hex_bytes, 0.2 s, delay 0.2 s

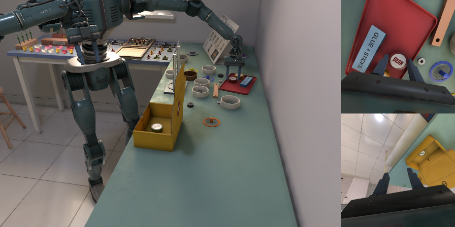R -307 358 996, 25 90 -36, 82 0 57, 50. L 352 629 1443, -3 99 -17, -98 1 21, 50. Base. Camera 1415, 0 51 86, 100 0 0

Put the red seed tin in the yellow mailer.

8008008008008008008C98CC8335DA7F28117FE8DF800800800
